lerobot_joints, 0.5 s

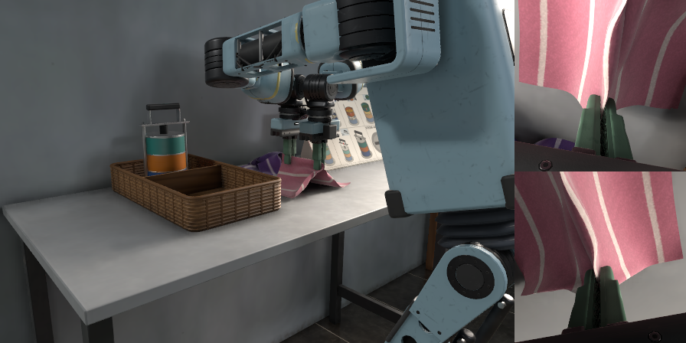R joints 104 14 -105 111 80 -78 99, 353 -10 71, 0 -2 -100, 1 -100 2, 3. L joints 100 10 -98 87 81 -81 -102, 462 -5 71, 1 1 -100, 0 100 1, 3. Torso joints 468. Base. Camera -376 832 304, 74 -63 -22, -65 -76 0
{"right_j1.pos": 103.8, "right_j2.pos": 14.0, "right_j3.pos": -104.5, "right_j4.pos": 111.2, "right_j5.pos": 79.8, "right_j6.pos": -78.5, "right_j7.pos": 98.6, "right_grip.pos": 3, "left_j1.pos": 99.9, "left_j2.pos": 10.4, "left_j3.pos": -97.6, "left_j4.pos": 87.2, "left_j5.pos": 81.4, "left_j6.pos": -81.0, "left_j7.pos": -101.7, "left_grip.pos": 3, "t1.pos": 467.9, "forward.pos": 0.0, "left.pos": 0.0, "turn_left.pos": 0.0}

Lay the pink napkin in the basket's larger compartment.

{"right_j1.pos": 111.3, "right_j2.pos": 12.8, "right_j3.pos": -98.0, "right_j4.pos": 113.1, "right_j5.pos": 90.0, "right_j6.pos": -83.5, "right_j7.pos": 80.3, "right_grip.pos": 6, "left_j1.pos": 106.6, "left_j2.pos": 20.0, "left_j3.pos": -93.0, "left_j4.pos": 99.9, "left_j5.pos": 87.5, "left_j6.pos": -87.1, "left_j7.pos": -80.3, "left_grip.pos": 5, "t1.pos": 468.3, "forward.pos": -0.1, "left.pos": -0.1, "turn_left.pos": 0.0}
